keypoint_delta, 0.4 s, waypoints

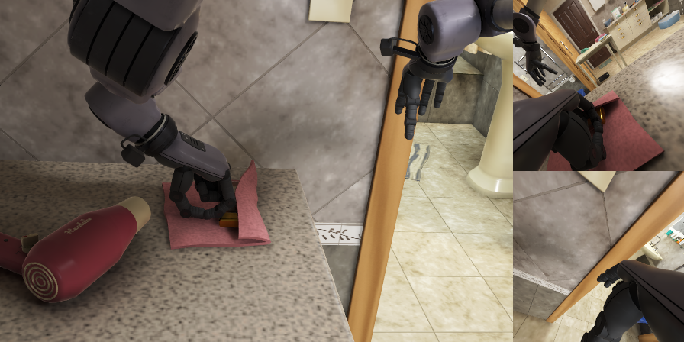R 298 400 1051, 0 100 0, 14 0 99, 96, tips 15 -12 123, 26 105 124, 5 106 125, -16 106 122, -40 102 103. L -33 497 830, 11 99 2, -97 12 -19, 0, tips 15 -38 108, 21 -48 108, 5 -43 69, -12 -41 61, -27 -38 55. Camera 506, 4 44 90, 100 -8 0

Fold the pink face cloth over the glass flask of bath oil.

R501500499501500501501500501 L509494504491500498491501498t501496500i500499500m500500500r500500500l500499499
